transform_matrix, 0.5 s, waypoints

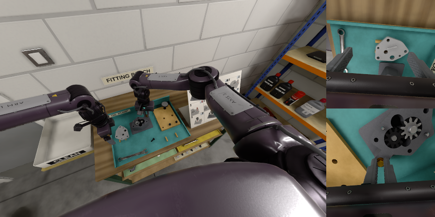R 555 -34 876, 0 0 -100, 32 95 0, 11. L 455 177 929, 0 -1 -100, 99 11 0, 110. Base. Camera 129 -20 1486, 58 -18 -79, -29 -96 0
right matrix: -0.947 0.322 -0.001 0.555 0.322 0.947 -0.002 -0.034 0.000 -0.002 -1.000 0.876; gripper: 0.011
left matrix: -0.110 0.994 0.004 0.455 0.994 0.110 -0.006 0.177 -0.006 0.003 -1.000 0.929; gripper: 0.110
base: 0.000 0.000 0.000

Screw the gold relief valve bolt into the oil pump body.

right matrix: -0.214 0.977 0.002 0.556 0.977 0.214 -0.003 -0.033 -0.003 0.001 -1.000 0.875; gripper: 0.000
left matrix: -0.110 0.994 0.004 0.455 0.994 0.110 -0.005 0.177 -0.005 0.004 -1.000 0.929
